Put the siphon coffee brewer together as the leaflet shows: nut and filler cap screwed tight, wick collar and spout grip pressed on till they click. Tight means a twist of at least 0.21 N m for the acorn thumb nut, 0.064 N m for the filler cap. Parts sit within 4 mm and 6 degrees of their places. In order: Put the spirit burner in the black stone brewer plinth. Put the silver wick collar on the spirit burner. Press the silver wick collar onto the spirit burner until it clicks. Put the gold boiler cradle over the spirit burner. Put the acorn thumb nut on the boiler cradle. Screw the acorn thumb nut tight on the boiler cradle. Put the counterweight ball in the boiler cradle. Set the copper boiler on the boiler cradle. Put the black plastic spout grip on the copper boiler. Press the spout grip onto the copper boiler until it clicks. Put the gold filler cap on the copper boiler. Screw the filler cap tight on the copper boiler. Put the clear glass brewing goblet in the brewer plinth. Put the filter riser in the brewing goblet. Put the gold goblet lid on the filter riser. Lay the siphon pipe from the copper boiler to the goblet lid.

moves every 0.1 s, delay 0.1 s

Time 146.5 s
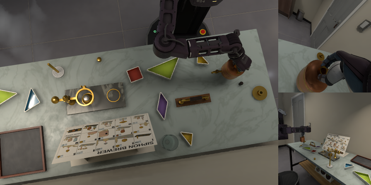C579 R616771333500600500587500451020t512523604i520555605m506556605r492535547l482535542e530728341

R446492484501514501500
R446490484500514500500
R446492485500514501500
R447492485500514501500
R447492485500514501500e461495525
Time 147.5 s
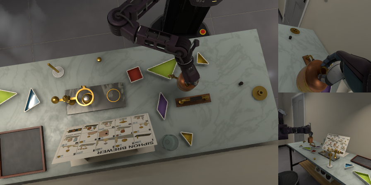C579 R559764316500600500553500415020t512523604i520555605m506556605r492535547l482535542e487725364

R446492489500514501500
R446492489500514501500
R445492490500514501500e483497527
R446491490500513500500
R446491491500513500500
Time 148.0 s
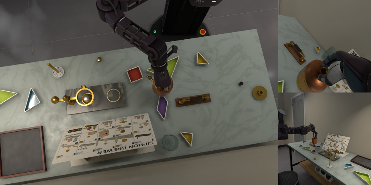C579 R529760310500600501530501405020t512523604i520555605m506556605r492535547l482535542e476725378

R446491491500514501500
R445492492499514501500
R446491492499514501500
R445492493500514501500
R445491493500514501500e496498510
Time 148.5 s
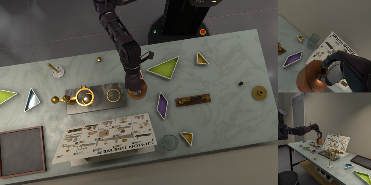C579 R500757305500600501506501400020t512523604i520555605m506556605r492535547l482535542e471726388

R445492493500514500500e498496506
R446492494499514501500
R445492495499514501500
R445491495500514501500
R445492495500514501500
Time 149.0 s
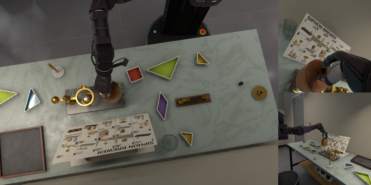C579 R470754302501600501481501402020t512523604i520555605m506556605r492535547l482535542e470725390

R445492495500514501500
R447493496500513501500
R455495498499511501500
R466499499499509501500
R482507499
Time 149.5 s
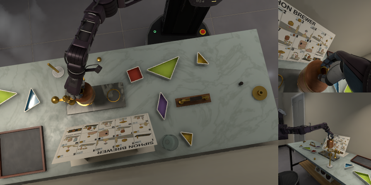C579 R443752300501600501459501409020t512523604i520555605m506556605r492535547l482535542e474724383

R495512499500502501500
R501509500t504527489r499501499
hold
hold
hold
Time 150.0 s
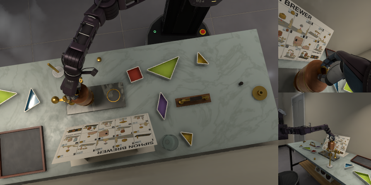C579 R440756299501600501456501410020t513523604i520555605m506556605r491536547l482535542e475725381

hold
hold
R504497502
R504496502
hold
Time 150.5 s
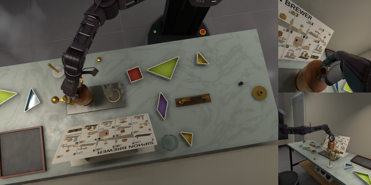C579 R440756299501600501456501410020t513523604i520555605m506556605r491536547l482535542e474725381

R502497501
hold
hold
R502500501
R502503501500499501500
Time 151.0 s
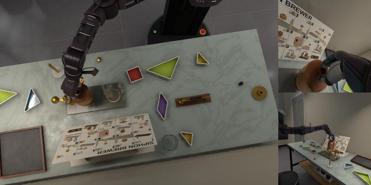C579 R440756299501600501456501410020t513523604i520555605m506556605r491536547l482535542e474725381

R502507501e499501501
R502509501500499500500e500501504
R502508501
R501506502
R501502502
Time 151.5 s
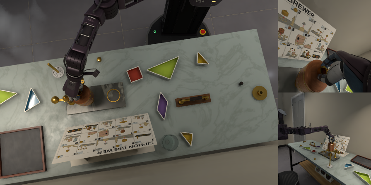C579 R441761299500600501458501409020t513523604i520555605m506556605r491536547l482535542e474726382

hold
hold
R501500501t501522492i499490497m499488495
Rt500509498i500496499m500495499
Rt500499500i500501500m500501500
Rt500497500i500503500m500503500
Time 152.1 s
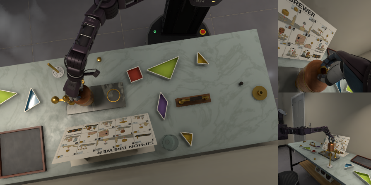C579 R441762299500600501458501409021t513522604i520556605m505557605r491536547l482535542e474726382

Rt500496500i499505500m500505500
Rt500491500i499509500m500509500r500500501l500499501
Rt499492500i500507500m500506500r500498505l500498504
Rt499495500i500504500r500499504l501497504
Rr500499506l501499505
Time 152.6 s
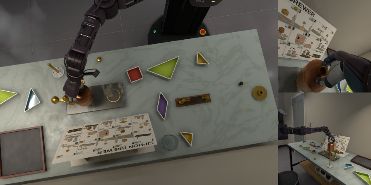C579 R441762299500600501458501409039t513513604i520565605m505565605r491535549l481534545e474726382

Rt500501500
Rt500501500r500499504
Rr500500502l500500501
Rl500500501
Rr500500501l500500501
hold
R501498501
R501491501
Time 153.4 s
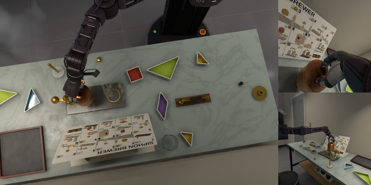C579 R441762299500600501458501409039t513514604i520565605m505565605r491534556l482533550e474726382

R502482501t500504500i500495500m500496500
R509479502499499500500t500506500i500497500m500497500r500500499
R517481503500497500500t500503500i500497500m500497500r501500500
R531489504500494500500t500508499i500496500m500496499r500500499
R545498505500492500500t499500500i500498500m500499500r500500501
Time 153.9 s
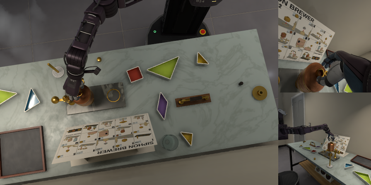C579 R444754300500600500459501409032t513518604i520562605m505562605r492534555l482533550e474724383

R553505506500490500500t501510498i500495499m500495499r500500499
R556508507500489500500t500497500i500501500m500501500r500500501
R556510507500490500500
R556511507500490499500e497502508
R557512506501489499500t500497501e499501503
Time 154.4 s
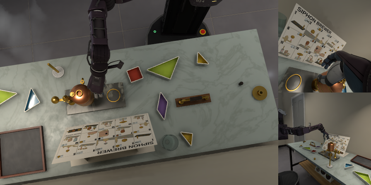C579 R469756302499600500475500403027t513521604i520560605m505560605r492534556l482533550e470726391

R557512506501489499500e501501497
R557513507500489499500r500500499e502501495
R557512507500490499500
R556512506500490499500
R556513506500489499500
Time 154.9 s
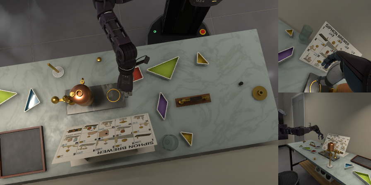C579 R498763305499600500493500400031t513518605i520560605m505561605r492534555l482533550e471727389

R556513506500489500500
R555513507500490500500
R555513507501490500500
R555513506501490499500e515500475
R555513506500489499500
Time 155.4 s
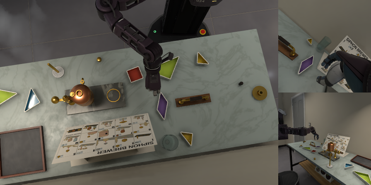C579 R526770308499600500512500401031t513518605i520560605m505561605r492534555l482533550e475729379

R555512506499489500500
R555513507500490500500
R555514507500490500500
R554514506500490500500
R555514507500490499500
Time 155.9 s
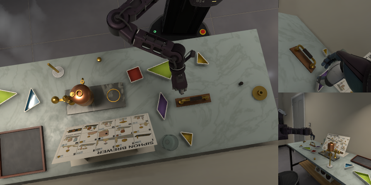C579 R555777311499600500530500405031t513518605i520560605m505561605r492534555l482533550e487731364

R554513507500490499500e533507474
R554514507500490500500e536507475
R554514506499490500500e538508477
R555514506499490500500
R554514507500490499500
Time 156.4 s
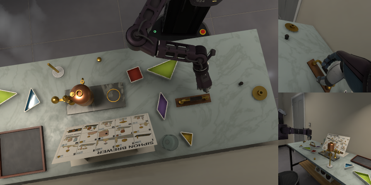C579 R583784314500600500547500412031t513518605i520560605m505561605r492534555l482533550e506735350

R554514507500490499500
R553515507500490500500
R555515507499490500500e547509490
R554515507499490499500
R553514506499490499500
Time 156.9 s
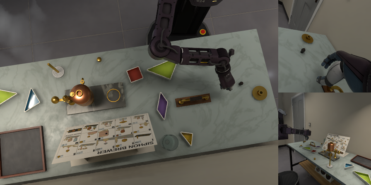C579 R611792317500600500562501422031t513518605i520560605m505561605r492534555l482533550e529741342

R549514506499491500500
R544513506499492500500
R533510504500494500500
R523508503500495499500e520514505
R512504501e509512504
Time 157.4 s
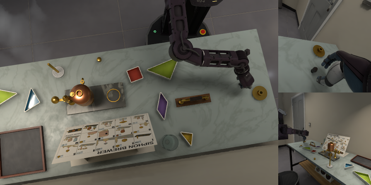C579 R635799320499600500573500432031t513518605i520560605m505561605r492534555l482533550e551746342

R504502501
hold
hold
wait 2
R499501501
R498501500
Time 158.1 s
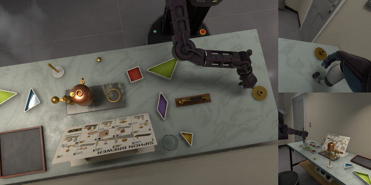C579 R638801320501600500575499434031t513518605i520560605m505561605r492534555l482533550e553750343

hold
hold
hold
R501506501500500501500e501509503
R501512501e503517505
